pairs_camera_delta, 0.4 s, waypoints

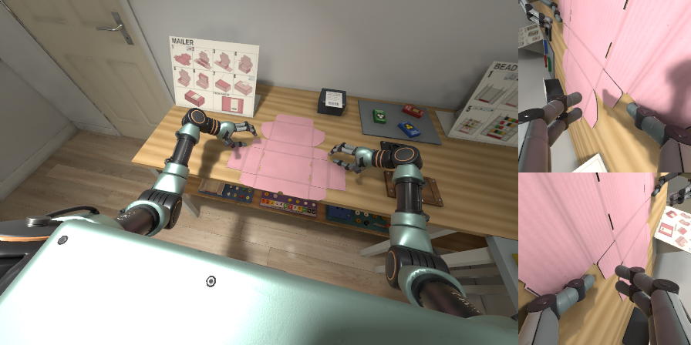R 313 -65 739, -60 -12 79, -46 -76 -46, 27, tips 0 -22 145, 12 22 147, -12 22 147. L -47 -147 776, 77 14 62, -58 56 59, 59, tips 0 38 145, 12 -38 147, -12 -38 147. Base. Head 13 57. Camera 619, 0 -54 -84

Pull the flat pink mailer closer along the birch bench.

R: position x=-12 y=+43 z=-27 rotation rx=-0.1 ry=-0.3 rz=+0.0 grip=+3 thumb thumb_x=+0 thumb_y=-2 thumb_z=+1 index index_x=+0 index_y=+0 index_z=+0 middle middle_x=+0 middle_y=+0 middle_z=+0 | L: position x=-12 y=+44 z=-27 rotation rx=-0.3 ry=+0.3 rz=+0.0 grip=+4 thumb thumb_x=+0 thumb_y=+4 thumb_z=+1 index index_x=+0 index_y=+0 index_z=+0 middle middle_x=+0 middle_y=+0 middle_z=+0 | base forward=+0 left=+0 turn_left=+0.0
